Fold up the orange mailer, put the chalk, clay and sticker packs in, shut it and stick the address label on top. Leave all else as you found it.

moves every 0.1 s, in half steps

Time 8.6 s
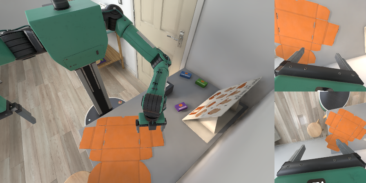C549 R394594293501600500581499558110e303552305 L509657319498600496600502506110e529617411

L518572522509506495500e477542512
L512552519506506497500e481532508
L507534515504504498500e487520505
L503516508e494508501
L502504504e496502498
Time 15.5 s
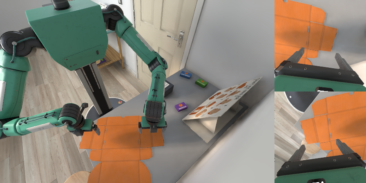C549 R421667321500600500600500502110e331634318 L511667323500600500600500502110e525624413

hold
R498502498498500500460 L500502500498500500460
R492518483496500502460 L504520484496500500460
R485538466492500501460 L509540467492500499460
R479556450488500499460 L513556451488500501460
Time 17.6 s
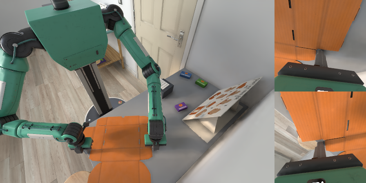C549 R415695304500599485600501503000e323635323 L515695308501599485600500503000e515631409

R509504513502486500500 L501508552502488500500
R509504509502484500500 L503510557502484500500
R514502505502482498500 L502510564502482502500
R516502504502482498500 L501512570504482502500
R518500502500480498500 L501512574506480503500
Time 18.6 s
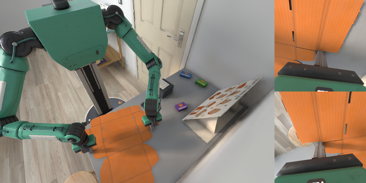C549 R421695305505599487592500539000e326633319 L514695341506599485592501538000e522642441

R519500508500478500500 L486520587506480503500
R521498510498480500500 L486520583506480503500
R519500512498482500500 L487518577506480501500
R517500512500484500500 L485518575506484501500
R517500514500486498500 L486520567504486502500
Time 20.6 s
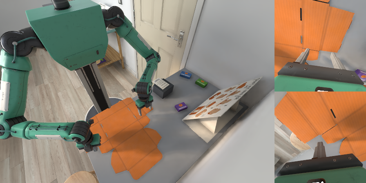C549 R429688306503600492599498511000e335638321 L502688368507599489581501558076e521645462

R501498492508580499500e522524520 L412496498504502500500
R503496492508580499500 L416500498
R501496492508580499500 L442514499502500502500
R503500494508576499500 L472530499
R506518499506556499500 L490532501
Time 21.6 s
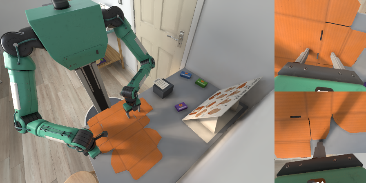C549 R430694304500600500569500428000e342648331 L484694367507599491582499558077e512651457

R500506500
hold
hold
R504500502
R508498505
R511498507
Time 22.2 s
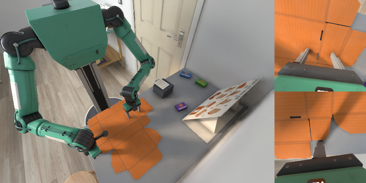C549 R431695304500600500569500428000e343648331 L484694367507599492582499558077e512652457

R509498507
R507498507
R506498505498500498500
R506496505491498489500e482498502
R506492505482498482500
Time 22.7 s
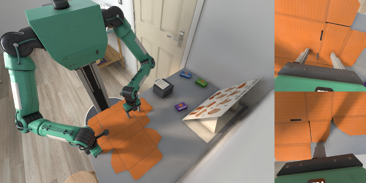C549 R432695305503600496569496428000e342649332 L484694367507599492582499558077e512652457

R506488505478500476500
R505490507476500474500
R505490507477498472500
R505490507479502470500
R505492507495516471500
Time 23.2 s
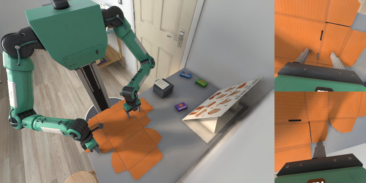C549 R432692305526593475564464432000e329650339 L484694367507599492581499558077e512652457

R503496506511526473500e475510532
R504498504524518476500
R502498502532504479500
R502496500540494484500
R504494502543490488500
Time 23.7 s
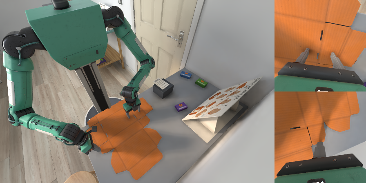C549 R433692306542591493548471417000e324650342 L484694367507599492581499558077e512652457

R510486505541482490500
R515478509537476493500
R520468518532484503500
R528462525525494510500
R535464529513498509500
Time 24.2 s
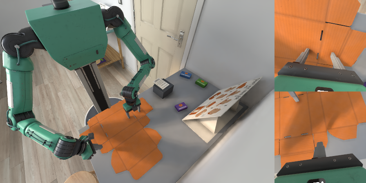C549 R438685310542586528559498419000e332648334 L484694367507599492581499558077e512652457

R541472532504500504500
R547484535
R551498535
R549514535e538512506
R545526532
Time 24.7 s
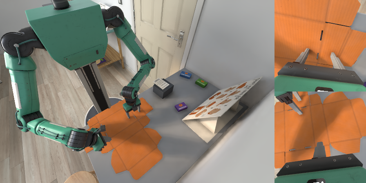C549 R450682319540587529559500419000e343650334 L484694367507599492581499558077e512652457

R534532525
R524532518
R515528511
R509522507
R506516503
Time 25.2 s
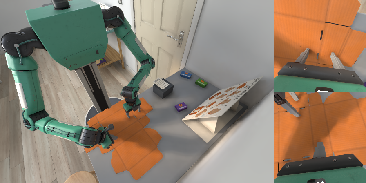C549 R457690324540587529559500419000e348653337 L484694367507599492581499558077e512652457

R502506502
R498472500
R490438501
R457432512
R421448527
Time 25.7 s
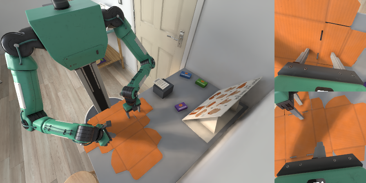C549 R455683324540587529559500419000e344652336 L484694367507599492581499558077e512652457

R396474538
R385496545
R383508549e370470536
R385512549502500498500
R388520554504500496500
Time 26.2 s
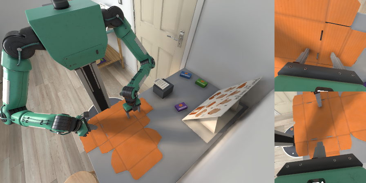C549 R423679337541586529558499419000e312645344 L484694367507599491581499558077e512651457

R394528560507498493500
R404534563509498491500
R412538564509500489500
R431532552507500491500
R450524535505500494500
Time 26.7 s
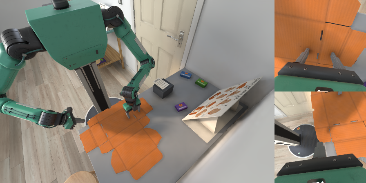C549 R397687353549580535559500419000e283629359 L484694367507599491581499558077e512651457

R474514520504500496500
hold
hold
hold
hold
hold
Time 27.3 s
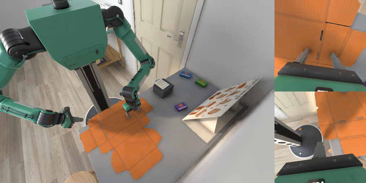C549 R394689356550579536559500419000e280626361 L484694367507599491581499558077e512651457

R502500498
R504502498
hold
hold
hold
R514482483495498506500
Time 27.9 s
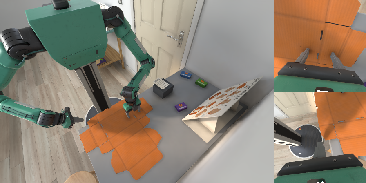C549 R394689355550579536559500419000e281626361 L484694367507599491581499558077e512651457

R528468460491498511500
R549478432484496519500
R563498410479492526500
R570506396475492530500
R572506396475494530500
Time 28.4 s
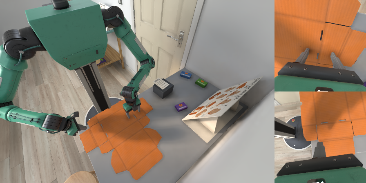C549 R407686336532592525563499422000e301638346 L484694367507599491581499558077e512651457

R570506398475494530500
R568504398475492530500
R568504398475492528500
R565506406477494526500
R548522434482496518500
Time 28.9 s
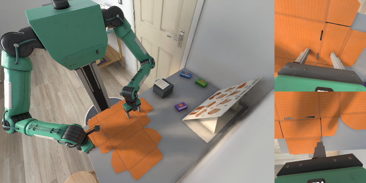C549 R426688308505600505568500427000e335644328 L484694367507599492582499558077e512651457

R529536469489496509500
R513532489496498504500
R504518498
R500510500
R500510502
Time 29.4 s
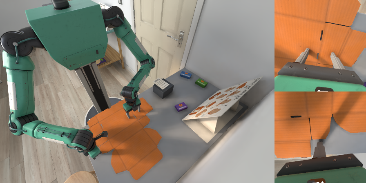C549 R430694303500600500569500428000e341645327 L484694367507599492582499558077e512651457

hold
hold
R506502503
R512502505
R513502507
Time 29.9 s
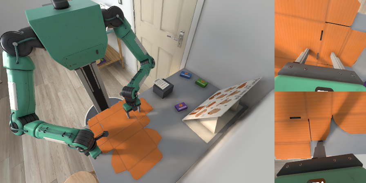C549 R431695304500600500569500428000e342645327 L484694367507599491582499558077e512651457

R511502509
R509502509
R509502507498500498500
R507498507491500489500e482500502
R507494507482500480500
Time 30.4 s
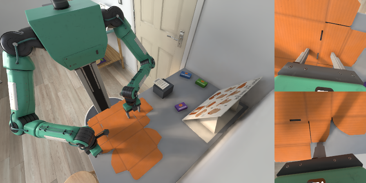C549 R432695305504600494569493428000e341645328 L484694367507599492581499558077e512652457

R507492507478498476500
R507490507477498472500
R507488507477498470500
R507490507481502470500
R507492509495516471500
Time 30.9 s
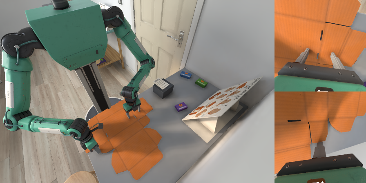C549 R432693305527593473562462431000e328646334 L484694367507599491581499558077e512652457

R509494511511526471500e473508530
R506496505525518474500
R500500500534504479500
R500498502540494484500
R504490502544490486500
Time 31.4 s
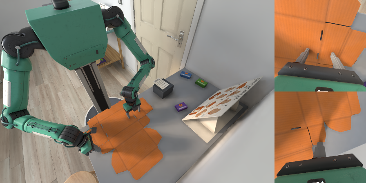C549 R434692307543590497549474417000e322646336 L484694367507599491581499558077e512652457

R510484505541482490500
R515478509537476495500
R523470516532484503500
R528462523525494510500
R535464529513498509500
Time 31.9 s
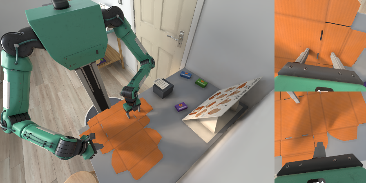C549 R439684310541587529559499419000e330643329 L484694367507599492581499558077e512652457

R543472534
R547486537
R549498537
R549514535
R545524530
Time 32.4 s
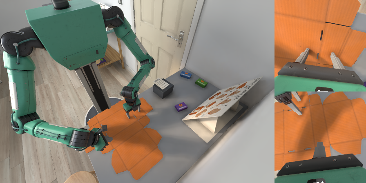C549 R452684320540587529559500419000e341647329 L484694367507599491581499558077e512652457

R536532525
R524534518
R515530511
R509522507
R504514502
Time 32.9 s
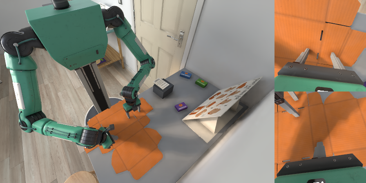C549 R457691324540587529559500419000e347650333 L484694367507599491581499558077e512652457

hold
R498472500
R490438501e490486479
R459434512e457482484
R421448529502500500500e422484499
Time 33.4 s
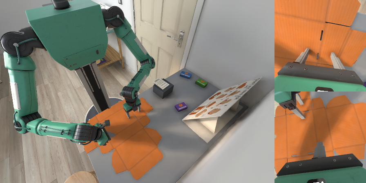C549 R451680326541587529559499419000e342648331 L484694367507599492581499558077e512652457

R396474540
R385496545
R381508547
R385512549502500498500
R390520556504500496500
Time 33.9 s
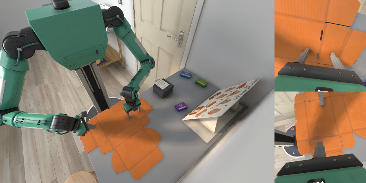C549 R420680338542586530558499419000e310640338 L484694367507599491581499558077e512652457

R396528560507500493500
R402536563507500491500
R412538562509498489500
R431532552507498491500
R450524537505500494500
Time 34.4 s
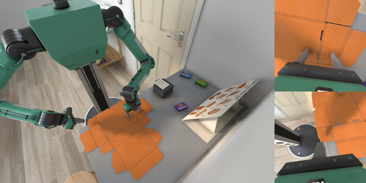C549 R397688354549580535559499419000e283623350 L484694367507599491581499558077e512652457

R474512520504500496500
R493504505
hold
hold
R514482481495498506500
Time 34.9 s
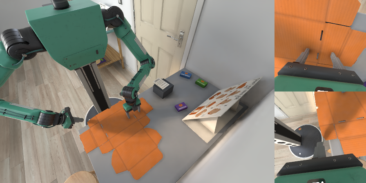C549 R395689355549579536559500419000e280620351 L484694367507599491581499558077e512652457

R530468461491498513500
R549480432484496521500
R563498410479494526500
R572506398475492528500
R572506398475492528500
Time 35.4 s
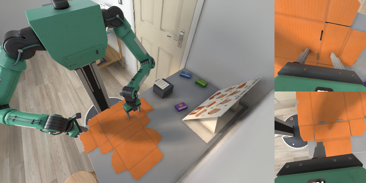C549 R410687333530593523564499423000e300634340 L484694367507599491581499558077e512652457

R570504398475492530500
R568504396475492530500
R568504398475494528500e624510437
R565508406475494526500e616500445
R548522434482494518500
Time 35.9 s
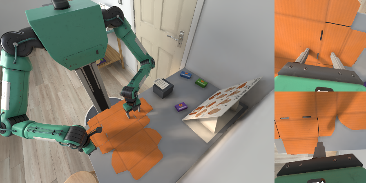C549 R428689306503600503569500428000e333640324 L484694367507599492581499558077e512652457

R529536467491498511500
R513532489495500506500 L498526502
R504518498
R500512500
R498510502
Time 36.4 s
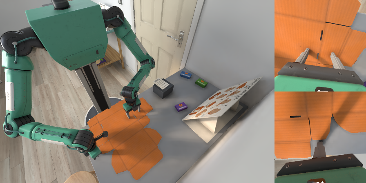C549 R430695303499600500569500428000e340641323 L484694367507599491581499558077e512652457

R500506502
hold
hold
R506504503
R512502505500498500500
R515502507500498498500
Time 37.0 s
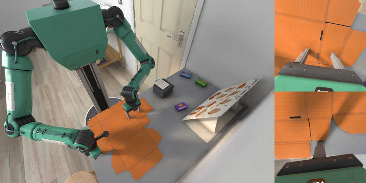C549 R431695303499600499570500429000e341642323 L484694367507599491581499558077e512652457

R513502507
R511502509
R509502509498500498500
R507498507491500489500
R507496507484500480500
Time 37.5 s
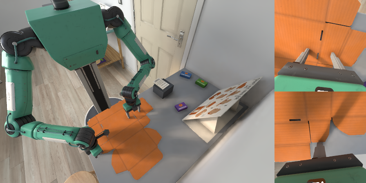C549 R433695304504600494570493429000e341642324 L484694367507599491581499558077e512652457

R507492507478500476500
R505490507476500474500
R507490509477498470500e446498521
R507490509481500468500
R507492511495514469500
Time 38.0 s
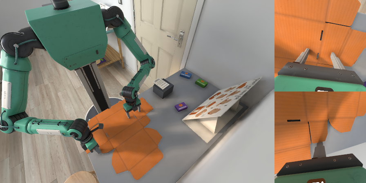C549 R433693304528592474562462432000e327643329 L484694367507599491581499558077e512652457

R507494511511526471500
R509498511527518474500
R509498509536504479500
R509496509542494482500
R509492509544488486500
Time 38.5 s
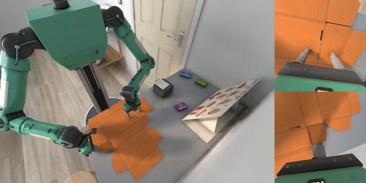C549 R434692306543590498549474417000e321642332 L484694367507599491581499558077e512652457

R513484509541482490500
R517476510537478493500
R523468514532484503500
R528462523525494510500e545494470
R537464530513498509500
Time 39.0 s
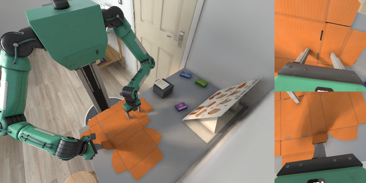C549 R440684310541587529559499419000e329640325 L484694367507599491581499559077e512652457

R543472532
R547484537
R549498539
R549514537
R545524532
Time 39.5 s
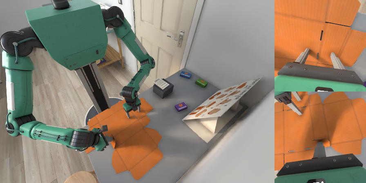C549 R452684320540587529560500420000e340643325 L484694367507599491581499558077e512652457

R536530525
R526534519
R515530511
R507524507
R504518504
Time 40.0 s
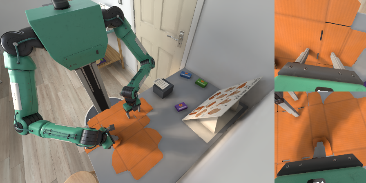C549 R458691323540587529560500420000e346647328 L484694367507599491581499558077e512652457

R502506502
R500470500
R490438501
R457434512e455480486
R421448527e418478496
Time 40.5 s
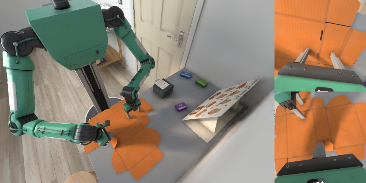C549 R451680325540587529559499420000e341644326 L484694367507599491581499558077e512652457

R396476538e392478512
R385496545502500500500e379474523
R383506547
R385512549502500498500
R388520554505500494500
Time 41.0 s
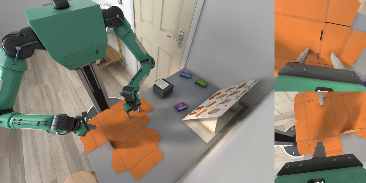C549 R420680338542586530559499419000e309636333 L484694367507599491581499558077e512652457

R394528558507500493500
R402534563509500491500
R412538562509498489500
R431534550507500491500
R450524537505500494500
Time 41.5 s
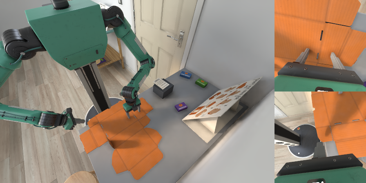C549 R397689353549580535559500419000e283618343 L484694367507599491581499558077e512652457

R474512522
hold
hold
hold
R504518500
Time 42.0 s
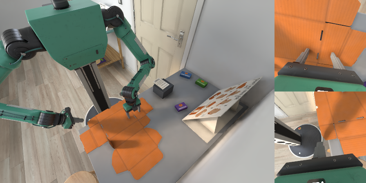C549 R395690355549579536559500419000e281615344 L484694367507599491581499558077e512652457

R506534501
R510538501
R512532497
R517522494500500500500
R519512492
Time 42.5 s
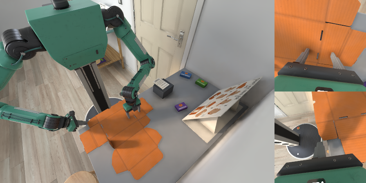C549 R398698354549579536559500420000e285622346 L484694367507599491581499558077e512652457

R516502498
R512492503500500500500
R508480505
R508470503
R516462500498500502500
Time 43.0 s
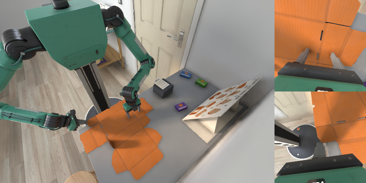C549 R400694354549579536559500419000e286623346 L484694367507599491581499558077e512651457

R526458498495500506500
R536456501495500508500
R544458506493500509500
R551464515493500511500
R554468521493500511500
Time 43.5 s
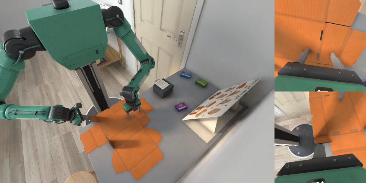C549 R411683356542585531559500420000e294631343 L484694367507599491581499558077e512652457

R556482527e560554498
R553496535498500502500e556550505
R549512537
R545524534
R536532525
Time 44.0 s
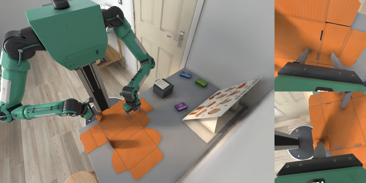C549 R424686364540587530559500419000e309645346 L484694367507599491581499558077e512652457

R526534519
R515530511
R507524509
R504516504
R502506502
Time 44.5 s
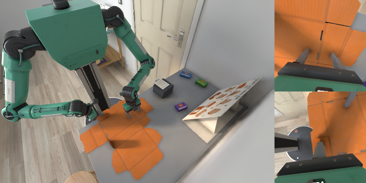C549 R427691366540587529559500419000e312648349 L484694367507599491581499558077e512652457

R502476500 L498514502
R500446500 L500502502
R496434500 L500490502e508492501
R494442501 L502480502498500500500
R496464502 L500482502
